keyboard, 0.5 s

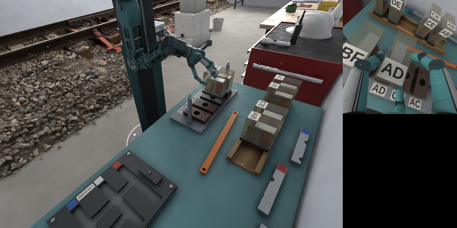R 167 428 745, 64 65 -42, -61 10 -78, 64, tips 0 -41 159, 31 18 157, -38 22 158. Base. Camera 589, -4 66 75, 100 6 0

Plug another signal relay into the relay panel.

> f26 x15
